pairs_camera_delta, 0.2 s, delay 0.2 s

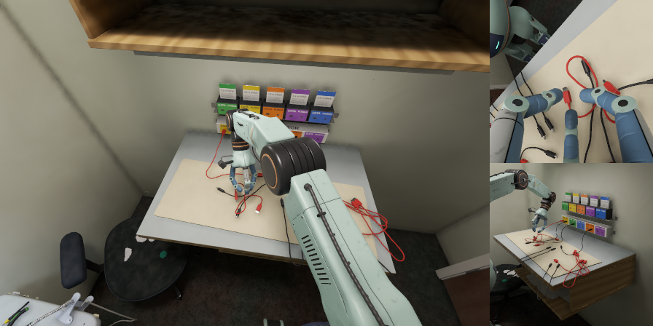R 3 95 751, 10 97 23, -19 -21 96, 26, tips 0 -21 147, 18 11 147, -18 10 147. Base. Head 8 50. Camera 1554, 0 -64 -77

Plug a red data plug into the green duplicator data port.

position x=+33 y=+3 z=+8 rotation rx=-1.1 ry=+11.9 rz=+12.7 grip=+1 thumb thumb_x=+0 thumb_y=+0 thumb_z=+0 index index_x=+0 index_y=+0 index_z=+0 middle middle_x=+0 middle_y=+0 middle_z=+0
